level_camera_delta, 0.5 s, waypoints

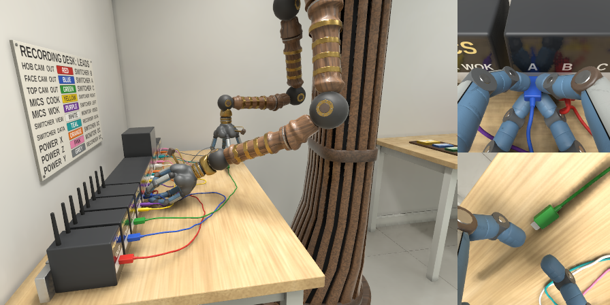R -21 381 1396, 0 100 0, -99 0 -13, 33, tips 0 -26 163, 146 0 158, 0 26 162, -146 0 158. L -297 391 927, -90 42 -14, -40 -64 66, 14, tips 0 17 177, 18 -1 177, -4 -16 177, -18 -2 177. Base. Camera 436, -1 25 97, 100 3 0

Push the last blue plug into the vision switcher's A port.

R500500500500500500501t500501500i500500500m500501500r501500500 L491503500500500499486t500483490i473500484m504525483r526502483 B500500500
